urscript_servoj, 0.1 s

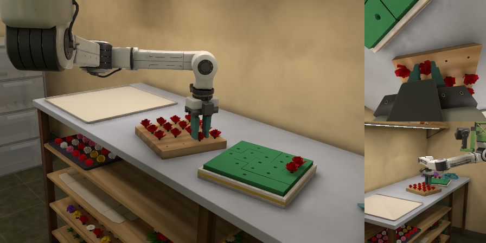R joints -47 76 90 90 -76 -90 64, 827 -1 53, 0 0 -100, -96 27 0, 29. Torso joints 332. Base. Camera 9 -755 484, 66 67 -33, 73 -69 4
servoj([-0.8285, 1.3293, 1.5626, 1.5632, -1.3308, -1.5765, 1.1123])
rq_move(177)
set_torso([0.332])
set_base([0.000, 0.000, 0.0000])

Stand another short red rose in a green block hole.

servoj([-0.8285, 1.3361, 1.5549, 1.5667, -1.3377, -1.5849, 1.1105])
rq_move(188)
set_base([0.000, 0.000, 0.0002])
